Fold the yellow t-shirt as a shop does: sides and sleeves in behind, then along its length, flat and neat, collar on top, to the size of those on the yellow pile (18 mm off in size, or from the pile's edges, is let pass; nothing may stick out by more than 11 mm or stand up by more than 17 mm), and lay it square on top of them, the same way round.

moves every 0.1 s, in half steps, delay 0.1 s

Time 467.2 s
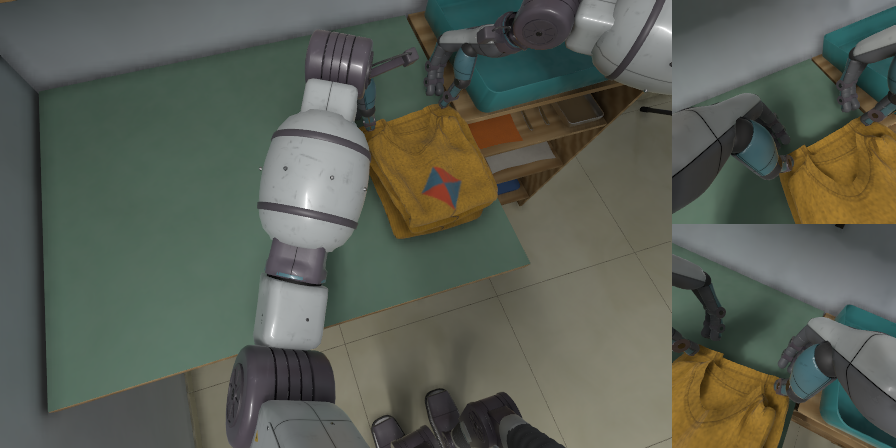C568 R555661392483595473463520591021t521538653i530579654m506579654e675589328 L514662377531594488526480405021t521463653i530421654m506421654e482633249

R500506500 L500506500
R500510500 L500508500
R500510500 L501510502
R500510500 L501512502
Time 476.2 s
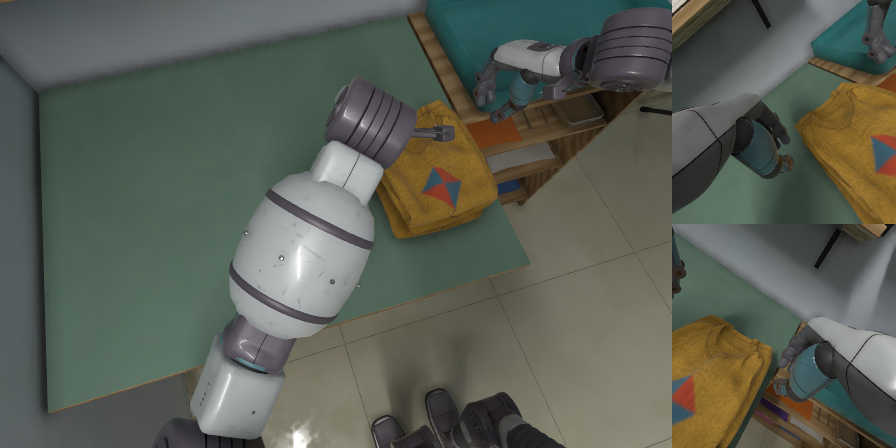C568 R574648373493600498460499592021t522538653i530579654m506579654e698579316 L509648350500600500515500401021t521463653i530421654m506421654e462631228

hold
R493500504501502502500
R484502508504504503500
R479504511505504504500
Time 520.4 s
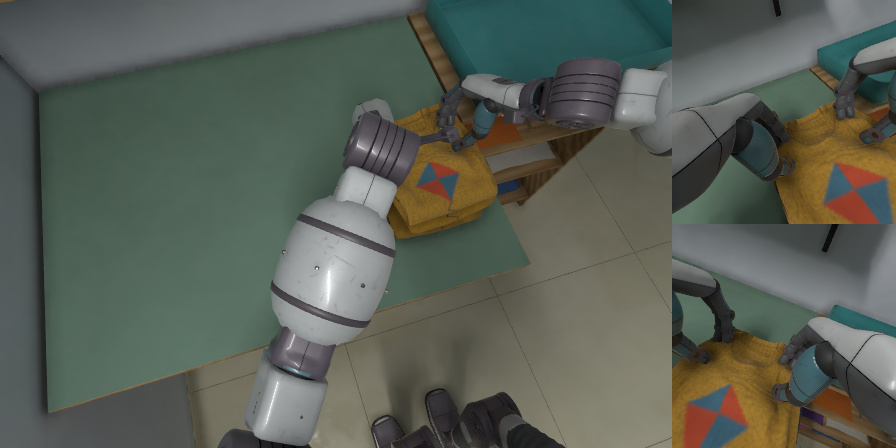C568 R559662369474596492468499595038t522529653i529587654m506587655e691593314 L523662358526596509532501405031t522467653i530417654m506415655e477640224

R500498500 L500500500
R500496500 L502496499
R500494500 L502494499
R500492500 L500492500
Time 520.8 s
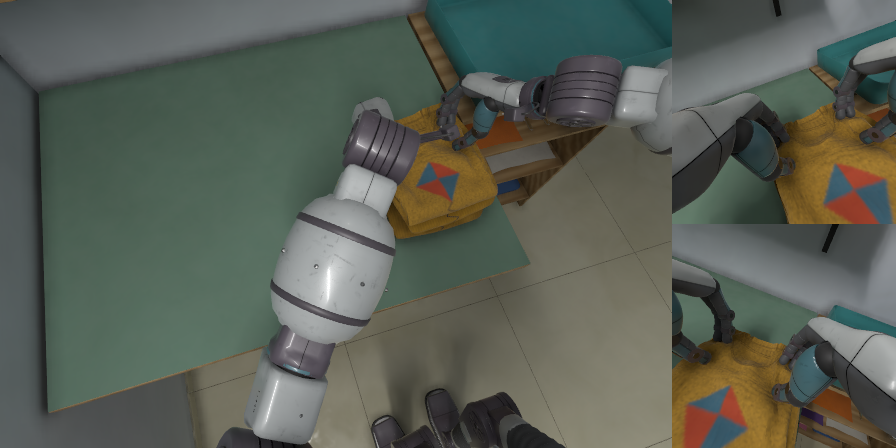C568 R559661369474596491468500595038t522528653i529587654m506587654e691592314 L523662358526596509532500405031t522468653i530417654m506416655e477640224

R500488500t500501500m500501500 L500488500
R500484500 L500484500
R500480500 L499480498
R500478500 L499478498t500503500i500496500m500497500
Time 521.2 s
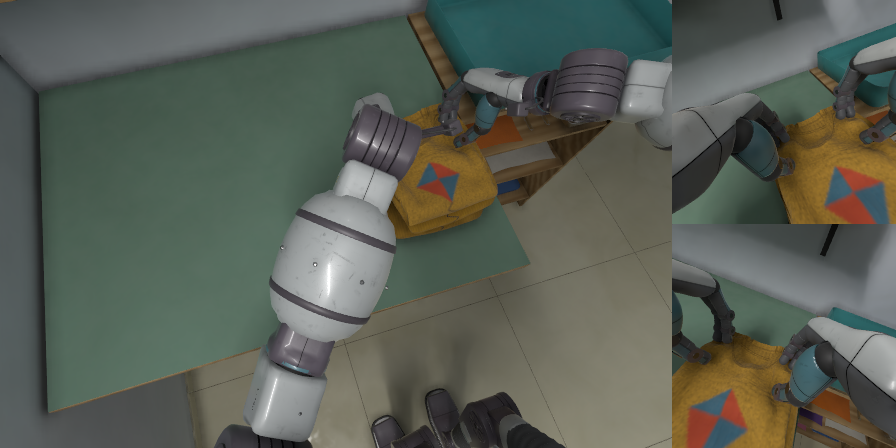C568 R559658369474596491468500595038t522529653i529587654m506588654e692592314 L523659358526596509532500405031t521468653i530417654m506416655e476640225

R502480499 L500480500
R502484499501500497500 L500484500499502503500t500503500m500497500
R503486501502498495500 L499486498498506508500
R505488502502496492500 L494488497497508511500
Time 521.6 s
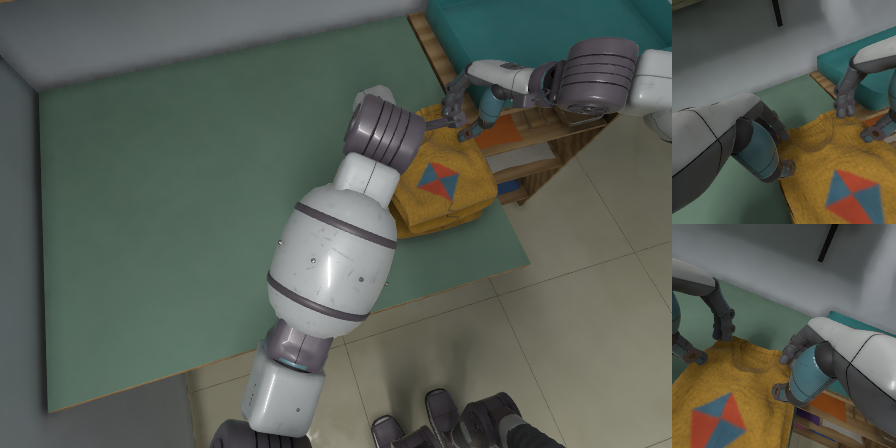C568 R559653369475597492468500595038t522529653i529587654m506588654e692590315 L523654358524597508531500405037t521471653i530413654m506413655e476639226

R511488503504496491500 L488488495495508512500
R514488504504496491500 L486488491495508512500
R519490506502496492500e506480508 L483488489498508513500
R521492505502496492500 L480490488498508513500
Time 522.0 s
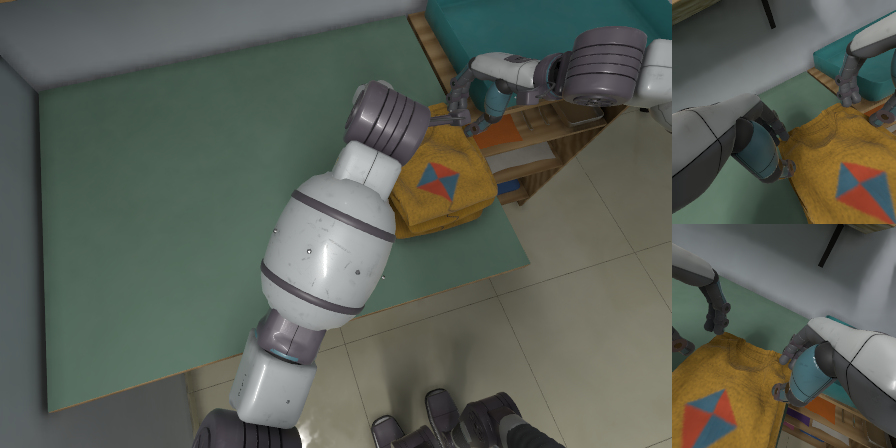C568 R562651370482598494465499594038t522529653i529587654m506588654e692588316 L520651356516599504525500403038t521471653i530413654m506413655e472636229

R522492507502496492500 L480490488497506511500
R524492507502496492500 L478490489496506509500
R524494507502498492500 L477494487498506508500
R524496507503498494500 L477496487498506508500e473484496
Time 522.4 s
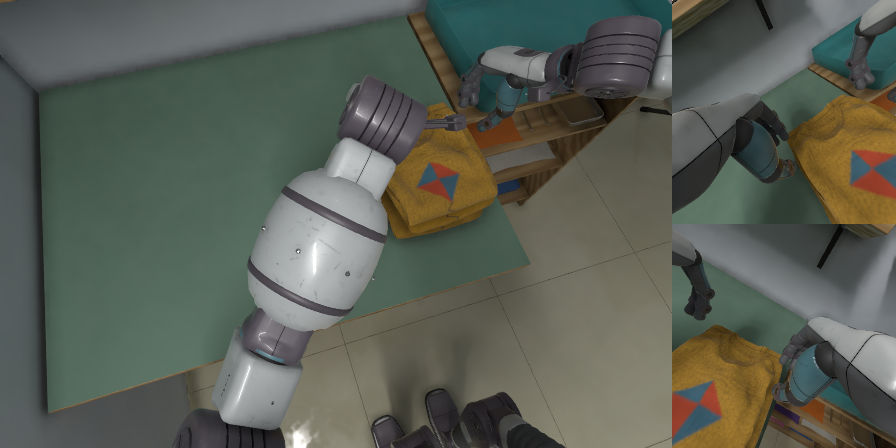C568 R568649371488599496462499593038t522529653i529587654m506588654e695584317 L515649354508600502520500402038t521471653i530413654m506413655e467634230

R522496507502498495500 L480496488498506508500
R520496508502498495500 L481494490498504508500
R517498507502498495500 L484498491497504506500
R516500505503498496500 L485498492498504505500
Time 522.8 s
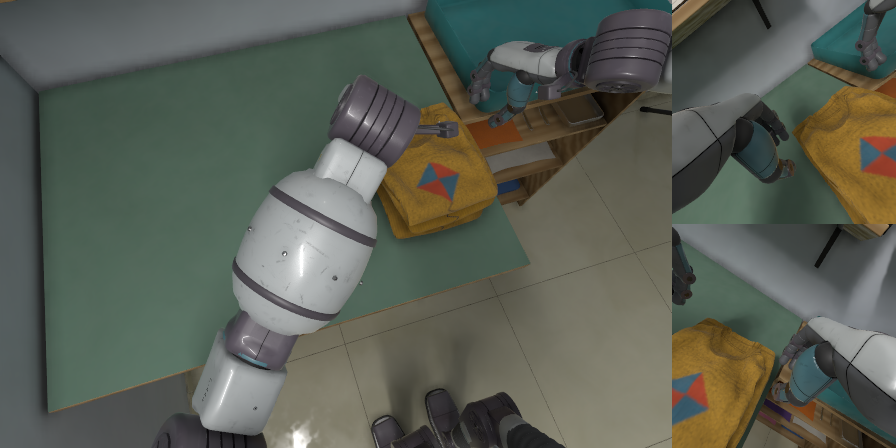C568 R573648373492600497461499592038t522529653i529587654m506588654e697581316 L510648351502600500516500401038t521471653i530413654m506413655e462631229

hold
hold
R500500500
L500502500
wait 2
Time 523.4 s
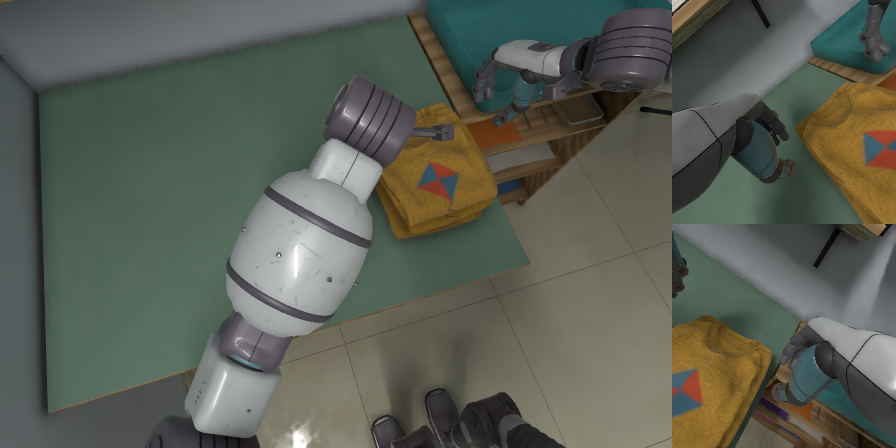C568 R574648373493600498460499592038t522529653i529587654m506588654e698580316 L509648350500600500515500401038t521471653i530413654m506413655e460630228

hold
L499502498
hold
L500500500
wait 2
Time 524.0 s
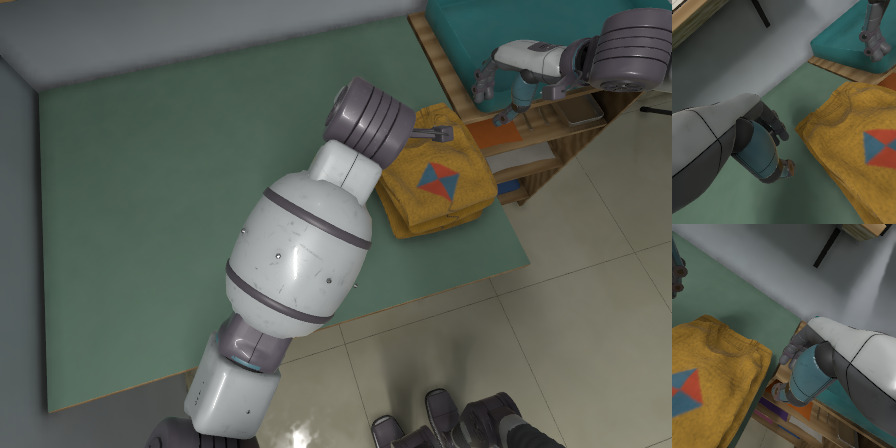C568 R574648373493600498460499592038t522529653i529587654m506588654e698580316 L509648350500600500515500401038t521471653i530413654m506413655e460630228

R500500487498500501500 L510500490499500498500
R498500471496500502500 L523500479500498496500
R499500460496500505500 L531500472499496494500
R499500455494502506500 L534500470498496492500
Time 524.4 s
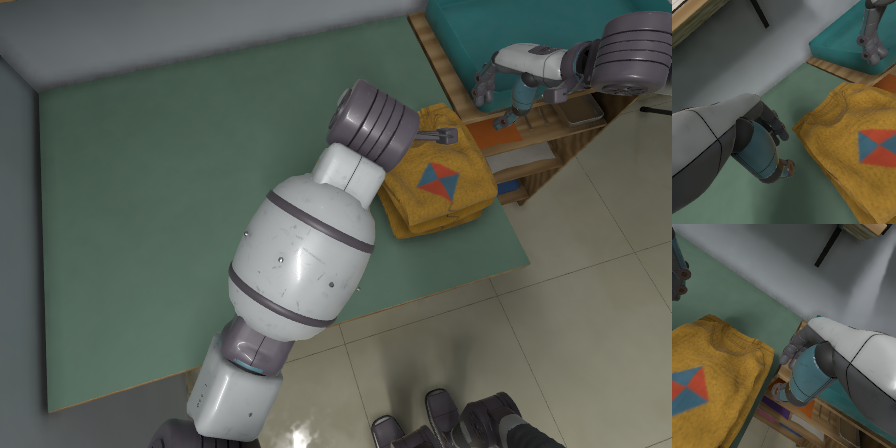C568 R574648370493600497460500592038t522529653i529587654m506588654e699580315 L511648348502600500516499401038t521471653i530413654m506413655e461631227

R498500454494502506500e511496492 L536500470499496489500
R496502450492502506500 L537502467499496489500
R496500450492502506500 L538502464498496488500
R497500447492502506500 L539500463498496488500
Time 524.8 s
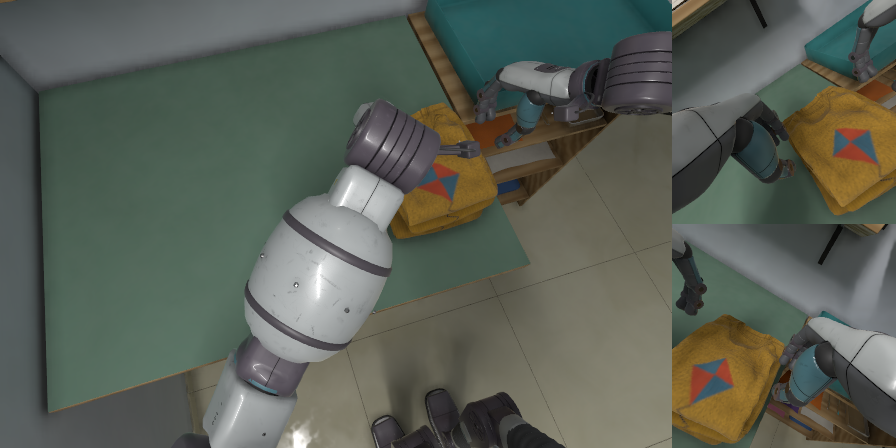C568 R573648358487599492462503592038t522529653i529587654m506588654e703580312 L520648340510599499519497402038t521471653i530413654m506413655e466635221

R497502447492502506500 L540500465498496488500
R498502449490502507500 L538502466498494488500
R497502452489500508500 L538504469497494486500e516512475
R496504454489502508500 L534504470497494486500
